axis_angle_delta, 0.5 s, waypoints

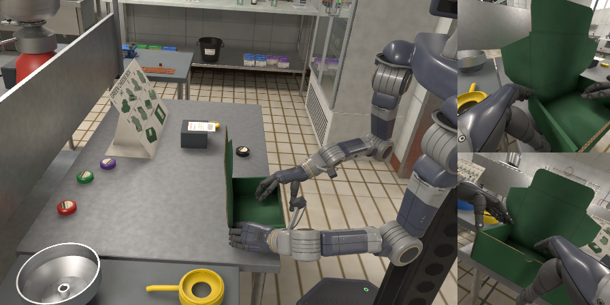R 421 7 66, 32 33 -89, 93 7 36, 96, tips 15 -13 123, 21 104 125, 4 106 125, -12 107 122, -28 103 103. L 495 162 72, -3 -66 -75, -98 16 -10, 96, tips 14 12 123, 28 -107 124, 2 -105 125, -12 -107 121, -28 -104 102. Base. Camera 588 966 840, 0 -85 -53, -100 -3 6

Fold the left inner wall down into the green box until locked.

right position: 0.6 -4.8 0.4; rotation: 0.18 -0.91 -0.39 4.5; thumb: 0.0 0.1 0.0; index: 0.0 0.2 -0.1; middle: 0.0 0.0 0.0; ring: 0.0 -0.1 0.0; little: 0.0 0.2 0.0
left position: 1.4 0.0 -1.3; rotation: -0.88 0.07 -0.48 20.5; thumb: 0.0 0.0 0.0; index: -1.2 0.5 0.2; middle: 0.4 -0.2 0.1; ring: 0.0 0.0 0.0; little: 0.0 0.0 0.0
base: 0.0 0.0 0.0
